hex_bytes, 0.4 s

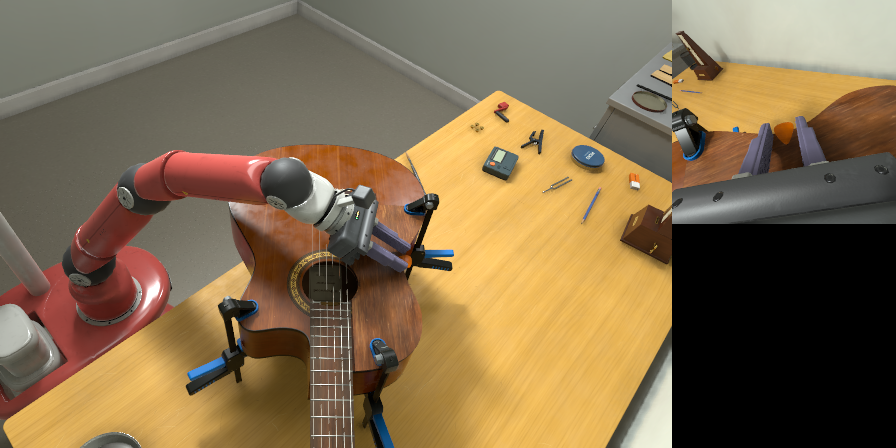R 159 601 454, 85 48 -19, -22 0 -98, 29. Camera 853, 7 76 65, 100 -9 0

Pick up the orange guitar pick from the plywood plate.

84B81886C81A7F6807BBE
